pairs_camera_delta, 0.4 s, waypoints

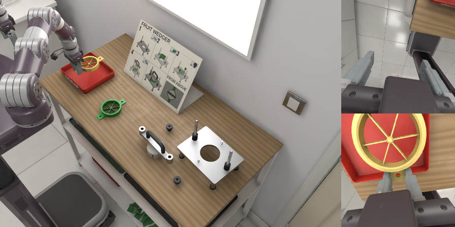R -469 -220 1623, 0 63 78, 70 55 -45, 29. L -755 -346 1524, -1 62 78, 70 56 -44, 94. Base. Camera 2129, 0 -63 -78

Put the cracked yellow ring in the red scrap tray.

R: position x=-1 y=+23 z=+21 rotation rx=+0.2 ry=+0.2 rz=+0.1 grip=-28 | L: position x=-1 y=-1 z=+2 | base forward=+0 left=+0 turn_left=+0.0
